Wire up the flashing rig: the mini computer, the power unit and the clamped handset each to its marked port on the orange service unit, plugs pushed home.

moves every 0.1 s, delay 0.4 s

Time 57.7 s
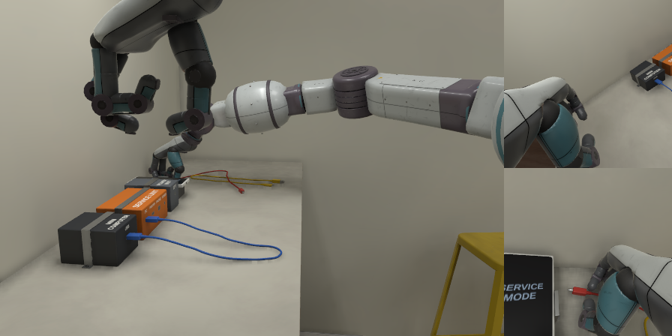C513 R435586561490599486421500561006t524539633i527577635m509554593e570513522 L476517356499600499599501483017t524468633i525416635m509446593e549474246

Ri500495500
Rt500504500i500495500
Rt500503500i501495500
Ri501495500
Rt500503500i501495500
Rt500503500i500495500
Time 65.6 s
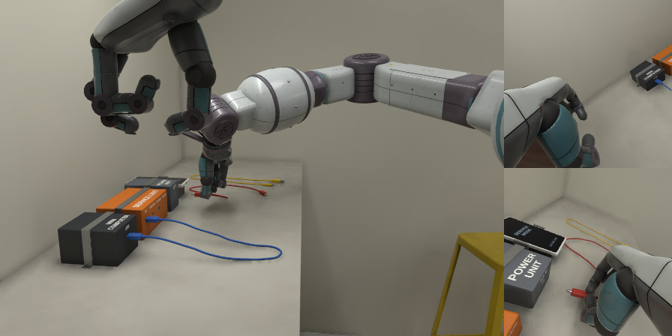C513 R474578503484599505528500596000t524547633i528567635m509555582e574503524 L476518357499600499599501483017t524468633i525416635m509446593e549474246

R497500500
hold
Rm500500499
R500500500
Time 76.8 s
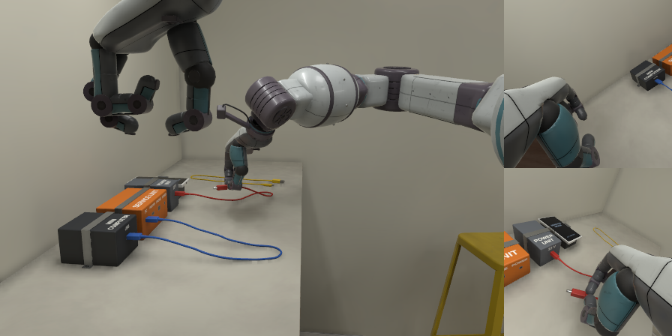C513 R488570488482598497490501600000t524546633i528566635m508554585e590508532 L476518357499600499599501483017t524468633i525416635m509446593e549474246

R486512499500507499500
R493507500e492504496
R497502500m500500501
Rm500501500
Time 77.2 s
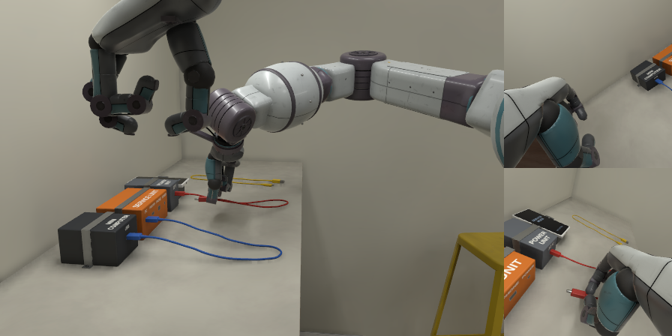C513 R479575482483598503521500598000t524546633i528566635m508554585e572502522 L476518356499600499599501483017t524468633i525416635m509446593e549474246

Rm500501498
Rm500501497
R497500501500501500500m500500497
R491500502500502500500
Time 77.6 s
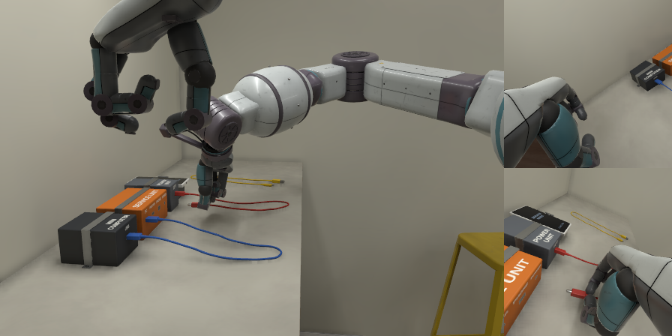C513 R476578482484599504524500597000t524546633i528566635m509554585e567502519 L476517357499600499599501483017t524468633i525416635m509446593e549474246

R485500502501503500500
R481500503501504500500
R480500503500503501500
R483500502500502501500
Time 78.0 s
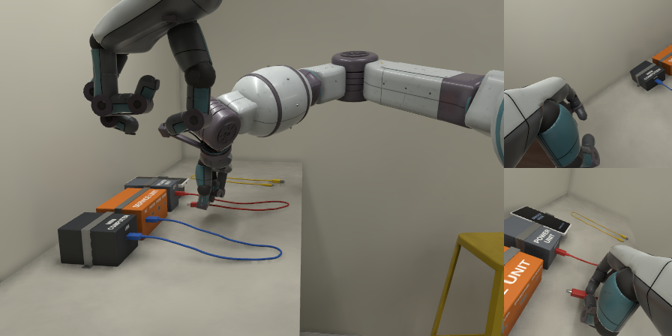C513 R475578482484599504525500597000t524546633i528566635m509555582e566502519 L476518357499600499599501483017t524468633i525416635m509446593e549474246

R487499502
R491500501
R495500500
R498500500
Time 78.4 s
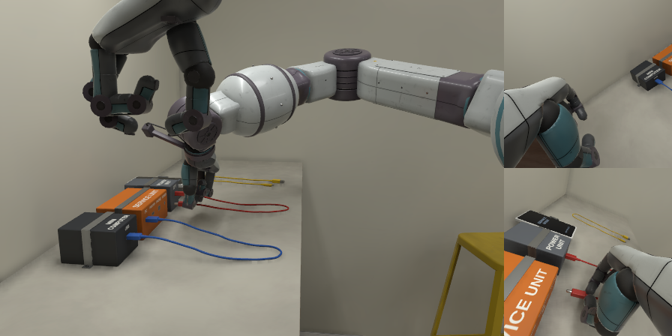C513 R467578483484599505530500595000t524546633i528566635m509555582e561501515 L476518356499600499599501483017t524468633i525416635m509446593e549474246

hold
hold
R499500501500501500500
R497500502
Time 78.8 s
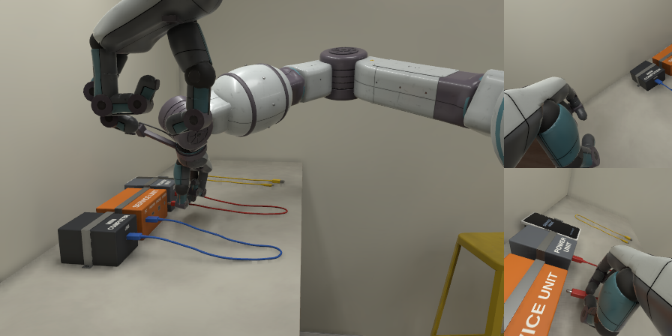C513 R463578484483598506530500595000t524546633i528566635m509555582e558501513 L476518357499600499599501483017t524468633i525416635m509446593e549474246

R496500501
R497500500
R498500501
R498500501
hold
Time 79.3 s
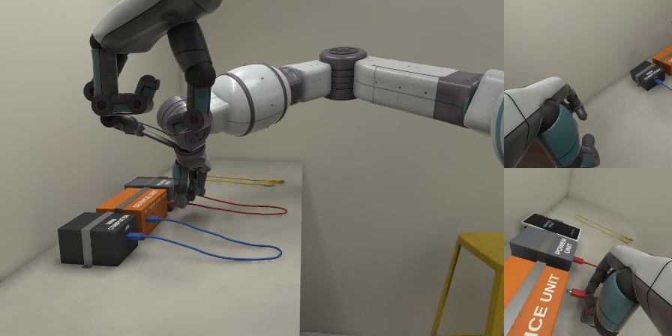C513 R463577484483598506531500595000t524546633i528566635m509555582e557501512 L476518357499600499599501483017t524468633i525416635m509446593e549474246

R499500499
R498500499500501500500
hold
R496500500500501500500m500500499
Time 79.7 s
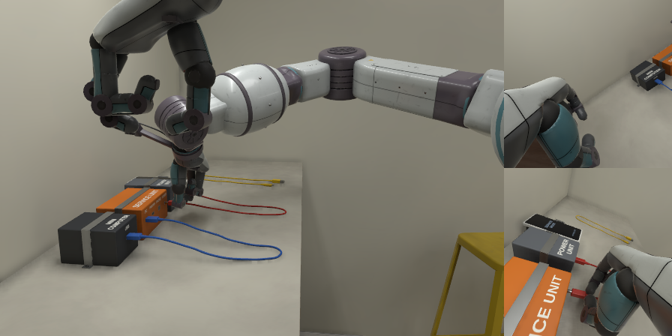C513 R462577484483598506531500595000t524546633i528566635m509555582e557501512 L476518357499600499599501483017t524468633i525416635m509446593e549474246

R494499500500501501500t502504498i501496498m500501498
R493499499t502505498i501495498
R493499499t502506498i501494497
R492500500i501493497m500500499
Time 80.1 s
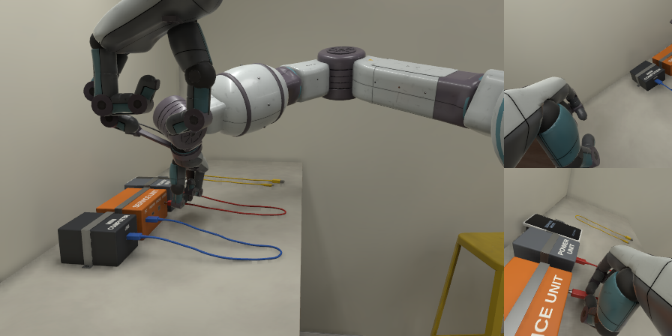C513 R461577484484598506532500595000t523546633i528566635m509555581e556501511 L476517357499600499599501483017t524468633i525416635m509446593e549474246

R492500501t503507497i502492496
R493500500
Rt504507497
R499500499i501491495
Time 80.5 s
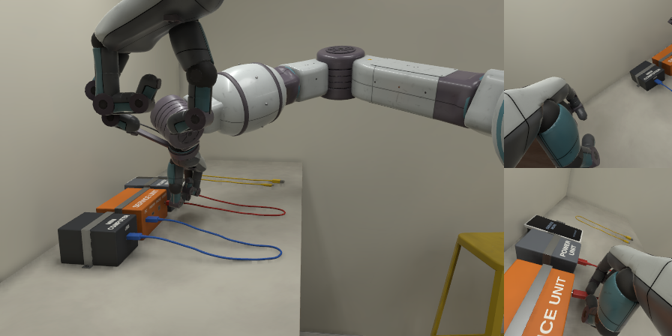C513 R460577484483598506533500594000t521547633i527567636m509556579e555500510 L476517357499600499599501483017t524468633i525416635m509446593e549474246

R501500500
hold
hold
Ri502492496
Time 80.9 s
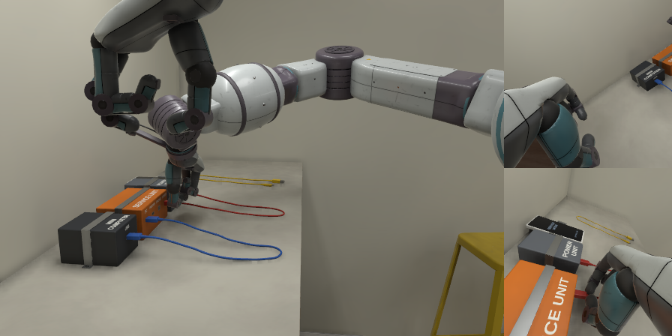C513 R459577484483598506533500594000t522547633i528567636m509556579e554500510 L476517357499600499599501483017t524468633i525416635m509446593e549474246

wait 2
R500500500t502504498i500496497m500499503
R501500499t501497499i499505498m500500507
Rt501493500i498510499m500499512
R501500500t501492501i499511500m500499510
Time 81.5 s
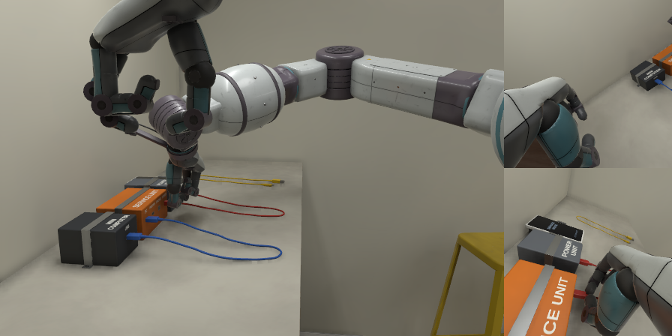C513 R459577484483598506533500594000t523547633i528567636m509556579e555500510 L476517357499600499599501483017t524468633i525416635m509446593e549474246

R503498500t501493501i499507501m500500507e503503503
R504496500t500497500
R506491502500495499500m500500501
R508485505500489499500
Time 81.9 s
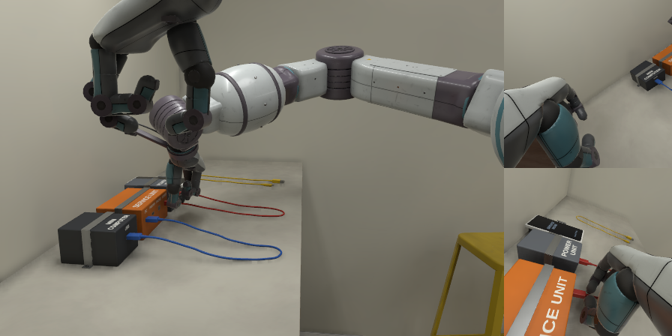C513 R459577484483598506533500594001t524543633i527573635m509554588e555500510 L476518357499600499599501483017t524468633i525416635m509446593e549474246

R512485512500482500500t500501500
R514487517500476500500
R515491523500473500500
R516494526499471500500
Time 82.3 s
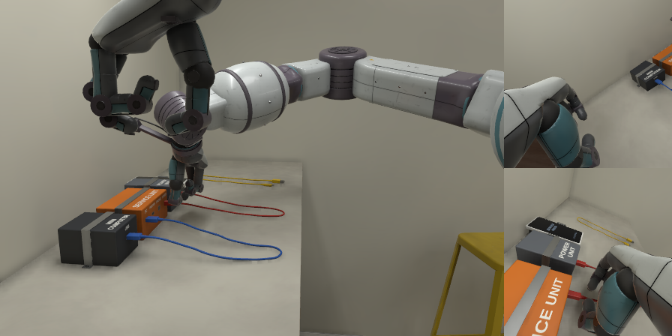C513 R461574485483598505528500596008t524538633i526578635m509554593e557500512 L476518357499600500599501483017t524468633i525416635m509446593e549474246

R516496527499470500500
R516496529500470501500
R517497530500470501500
R518498531499470501500
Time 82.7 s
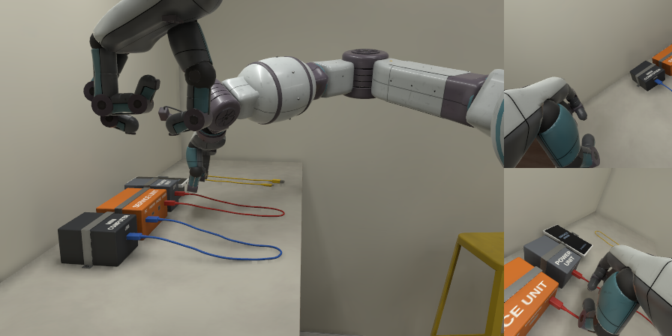C513 R467569493483599499491500600007t524539633i526578635m509554593e573501523 L476517357499600500599501483017t524468633i525416635m509446593e549474246

R517499532499470501500
R517500533499470501500
R517500534499471500500
R517499534499471500500e536522503
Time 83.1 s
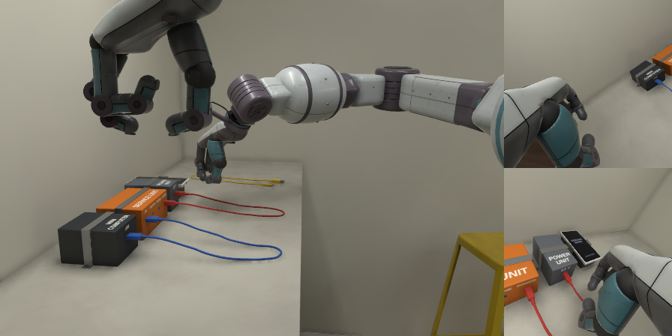C513 R475568505486599491448500586006t524539633i526578635m509554593e598511534 L476518356499600500599501483017t524468633i525416635m509446593e549475246

R517499534499470501500e530517501
R517500534499470501500e522513500
R517501534499471500500e514508500
R516501533499471500500
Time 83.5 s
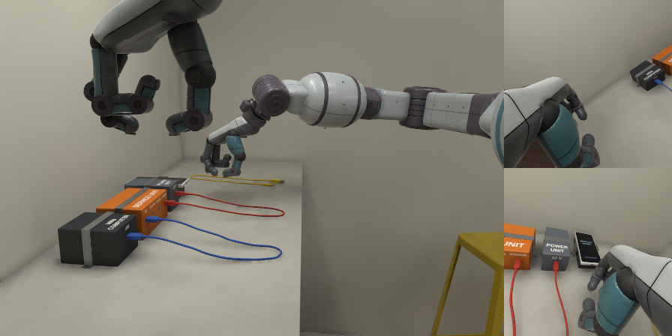C513 R482568518492599485416501554006t524539633i526578635m509554593e620524539 L476518357499600500599501483017t524468633i525416635m509446593e549474246

R516501533499470500500
R516501532500470500500
R515502531500470499500
R515503530499470499500
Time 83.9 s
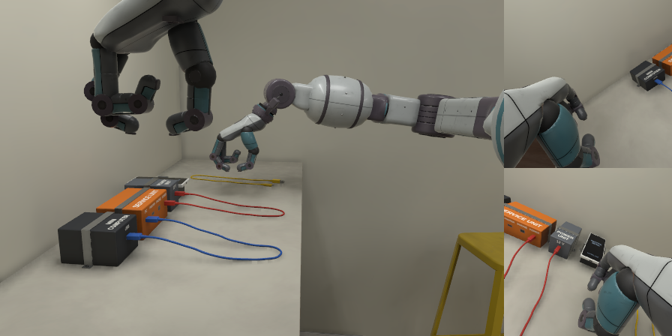C513 R490568532498598482401501512006t524539633i526578635m509554593e629529539 L476518357499600500599501483017t524468633i525416635m509446593e549474246

R514503529499470499500
R514504528500471498500
R513505526500471498500
R512507523500470498500
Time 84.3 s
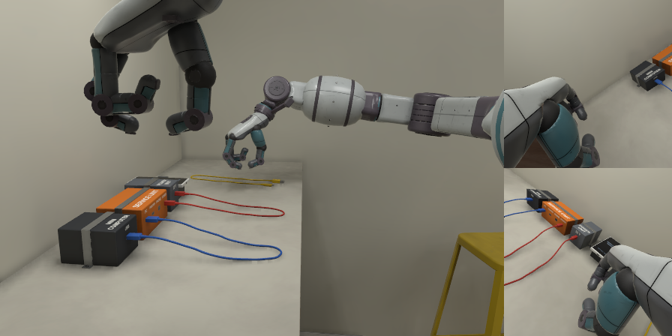C513 R498569546505598483406499466006t524539633i526578635m509554593e627528539 L476517357499600499599501483017t524468633i525416635m509446593e549474246

R509510519500473498500
R507513515501477498500
R505515509501484498500
R502515504500491499500
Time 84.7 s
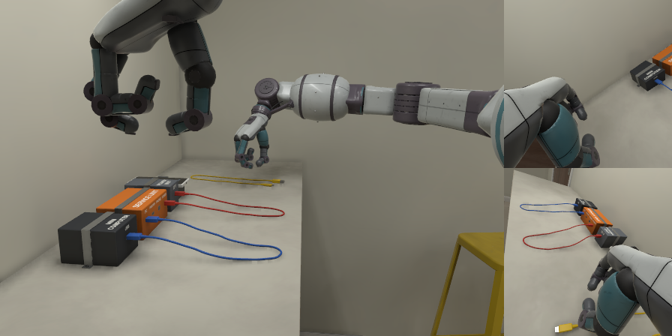C513 R504571558511599487430498429006t524539633i526578635m509554593e615520538 L476518357499600499599501483017t524468633i525416635m509446593e549474246

R501509502500496499500
hold
R500500500
hold
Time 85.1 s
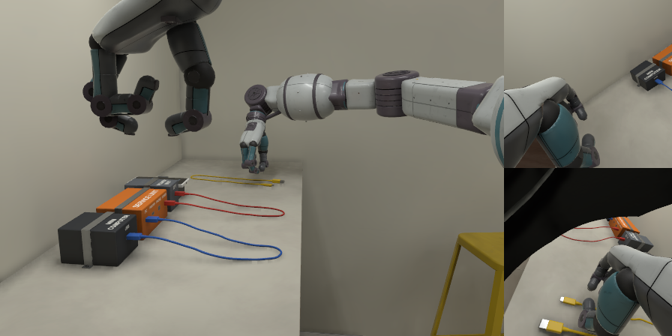C513 R507577563514599491454499411006t524539633i526578635m509554593e600514535 L476518357499600499599501483017t524468633i525416635m509446593e549474246

R500501499
R501504499
R503508499
R503512498500499499500
R502514498
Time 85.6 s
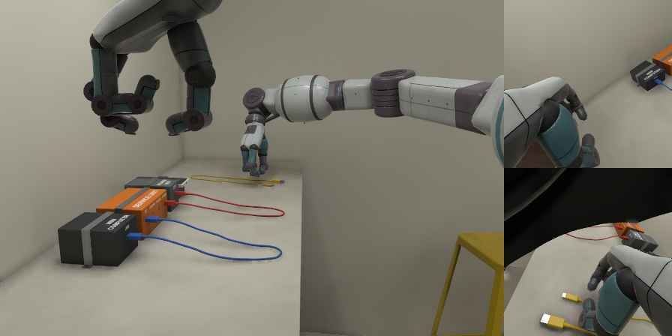C513 R507578564515598491456499410006t524539633i526578635m509554593e598514535 L476518356499600499599501483017t524468633i525416635m509446593e549474246

R501512499
R501509500
R500506500
R500504500
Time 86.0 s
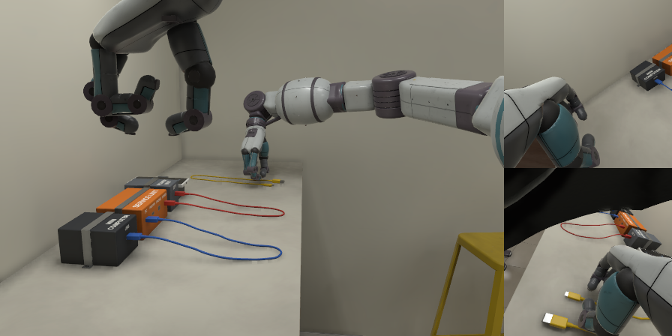C513 R508582563516598492456499410006t524539633i526578635m509554593e598515535 L476517357499600499599501483017t524468633i525416635m509446593e549474246

hold
R500501500
hold
hold
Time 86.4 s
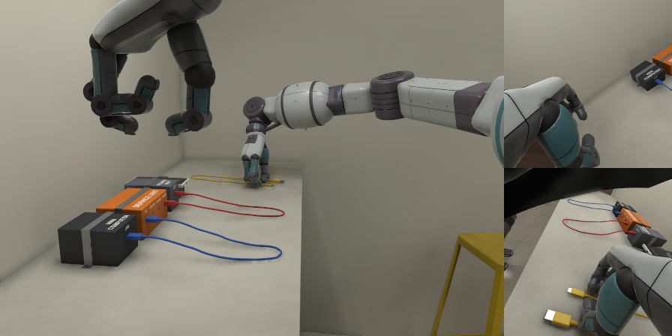C513 R509586563516598492456499410006t524539633i526578635m509554593e598515535 L476518357499600499599501483017t524468633i525416635m509446593e549474246

Rt500503500i500496500
Rt500504500i501495500
hold
Rt500503500i501495500
Rt500503500i500495500
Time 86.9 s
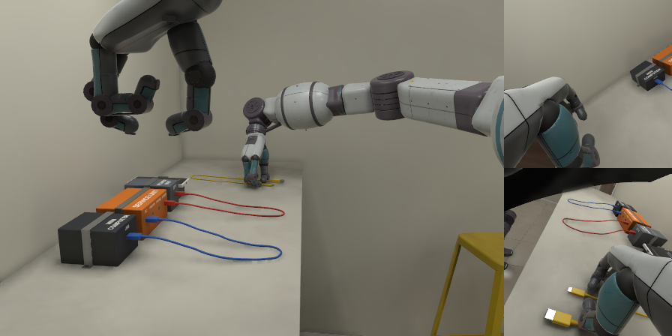C513 R509586563516598492456499410006t524539633i526578635m509554593e598515535 L476518357499600499599501483017t524468633i525416635m509446593e549474246

Ri500495500
Rt500503500i500495500
Rt500504500i501495500
Ri501495499
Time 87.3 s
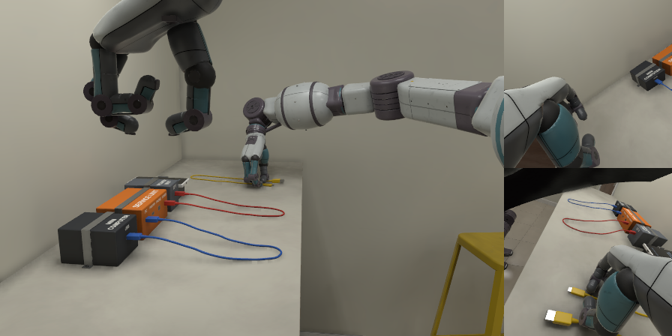C513 R509586563516598492456499410000t524543633i528571635m509554593e598515535 L476518357499600499599501483017t524468633i525416635m509446593e549474246

Rt500499500i500499500
Rt500503498i500496498m500500499
Rt500506497i501493496m500499496
Rt501508496i502492495
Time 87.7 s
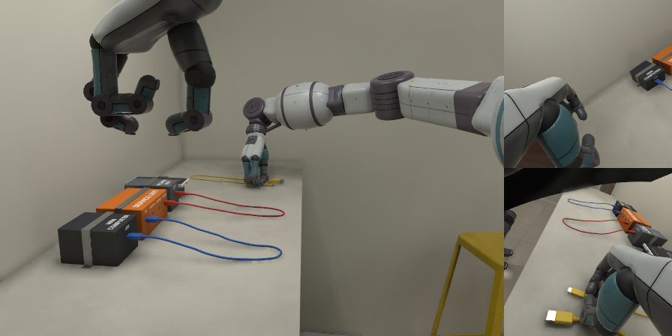C513 R509586563516598492456499410000t524546633i528566636m509554593e598515535 L476518357499600499599501483017t524468633i525416635m509446593e549474246

Rm500500496
Rm500500496
Ri501493496m500500496
R500498499m500500496
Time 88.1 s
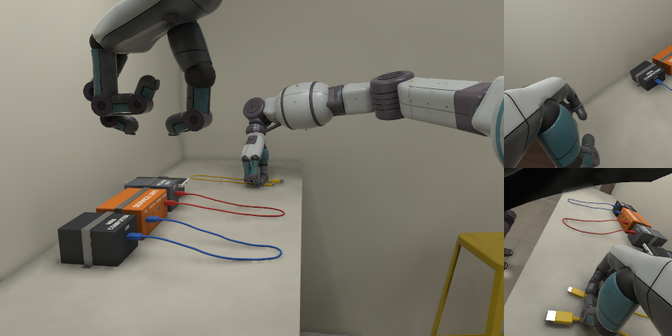C513 R509586563516598492456499410000t524546633i528565635m509554590e598515535 L476518357499600499599501483017t524468633i525416635m509446593e549474246

R500493497501501500500
R499485493501503500500m500500496
R497477487500507501500
R495474483499515501500
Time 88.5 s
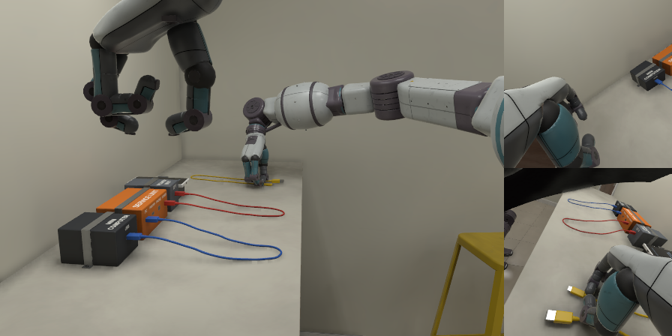C513 R508586563516598492456499410000t525546633i529565635m509554586e598515535 L476518357499600499599501483017t524468633i525416635m509446593e549474246

R493477480499524500500m500501498
R491482479500530500500
R490488480500532501500
R491492482499532502500m500501499e539524503
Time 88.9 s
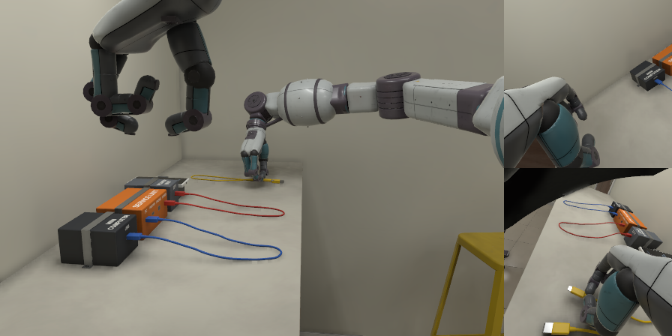C513 R508580560516598492452500413000t525546633i528565635m509554581e603515536 L476518357499600499599501483017t524468633i525416635m509446593e549474246

R491495483499532502500e535520501
R491497484500532501500
R491498484500532501500
R492498484500532502500
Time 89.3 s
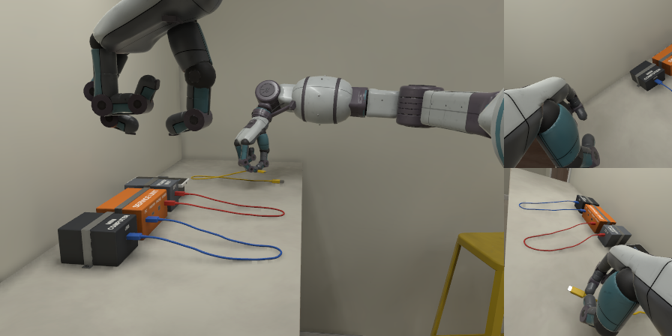C513 R504572551512598486421501439000t525546633i528565635m509555580e619524539 L476518357499600500599501483017t524468633i525416635m509446593e549474246

R492499485500531502500
R492500486500531501500
R492500486500532500500
R492501487500532501500e500496500
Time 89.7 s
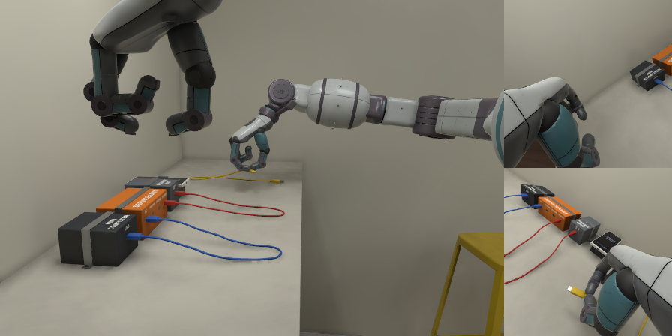C513 R500571544505598482401502483000t525546633i528565635m509555579e631531539 L476518357499600499599500483017t524468633i525416635m509446593e549474246

R493502487501531501500e495492501
R493502488501531500500
R493503489501532499500
R492501489501532500500
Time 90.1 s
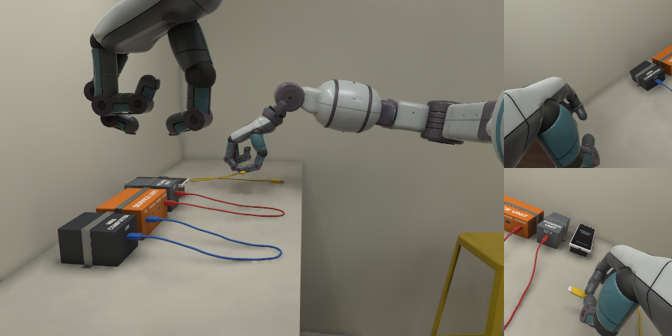C513 R496570538496598482405502531000t525546633i528565635m509555579e636534538 L476517357499600499599501483017t524468633i525416635m509446593e549474246

R493503489501532499500
R493504491501532499500
R492504491501531499500
R492506492500531499500
